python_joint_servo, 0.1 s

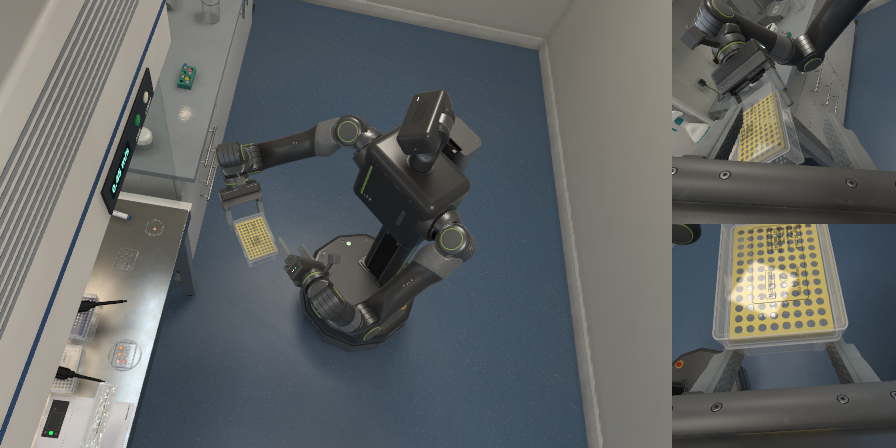R joints 48 36 109 88 -106 162, 527 -176 1113, 19 69 -70, 97 -26 0, 77. L joints 57 6 100 -89 99 -69, 494 -29 1192, -20 -93 -31, -67 36 -65, 76. Torso joints 678. Camera 964 391 2479, -41 -27 -87, -76 63 17
right.servo_j([0.836, 0.633, 1.908, 1.531, -1.848, 2.819])
right.gripper.move(0.077)
left.servo_j([0.996, 0.103, 1.737, -1.557, 1.736, -1.205])
left.gripper.move(0.076)
torso.move(0.678)

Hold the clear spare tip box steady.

right.servo_j([0.833, 0.636, 1.907, 1.532, -1.844, 2.814])
right.gripper.move(0.067)
